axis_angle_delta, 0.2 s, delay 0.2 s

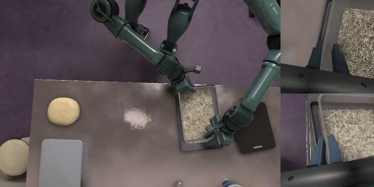R 383 321 55, 0 67 -74, 76 48 44, 9. L 550 470 54, 57 -7 -82, -74 -47 -48, 20. Camera 585 186 977, -9 -6 -99, -45 89 -1

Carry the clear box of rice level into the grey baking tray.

right position: 0.0 0.1 0.1; rotation: 0.80 -0.61 -0.02 2.3; gripper: 0.7
left position: 0.1 0.2 -0.7; rotation: 0.84 -0.48 -0.27 1.9; gripper: 1.6
